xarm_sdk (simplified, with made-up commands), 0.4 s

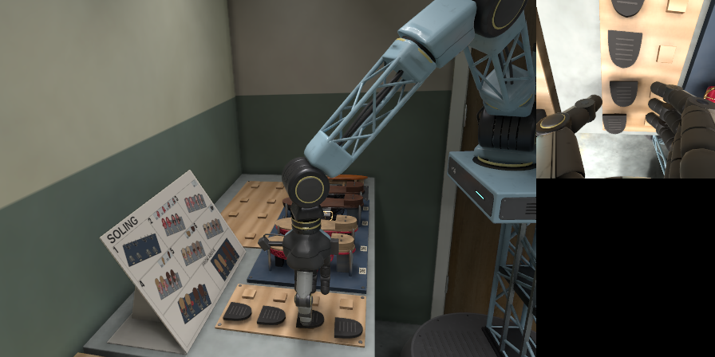R 612 404 56, 0 -3 -100, -12 -99 3, 79, tips 0 -52 175, 30 49 178, 0 50 178, -30 50 178. Camera 593 1146 604, 12 -94 -33, -99 -10 -6
arm.set_servo_cartesian([611.7, 404.0, 56.4, 178.4, 0.0, -6.8])
arm.set_gripper_position(441)
arm.move_thumb(0.0, -52.3, 175.4)
arm.move_index(30.3, 49.3, 178.1)
arm.move_middle(0.0, 49.9, 177.7)
arm.move_ring(-30.3, 49.7, 177.8)

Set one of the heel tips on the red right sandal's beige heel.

arm.set_servo_cartesian([610.0, 405.3, 41.3, 178.4, 0.0, -5.5])
arm.set_gripper_position(368)
arm.move_thumb(0.0, -45.2, 175.4)
arm.move_index(30.3, 42.4, 178.1)
arm.move_middle(0.0, 42.4, 177.8)
arm.move_ring(-30.3, 42.2, 177.8)
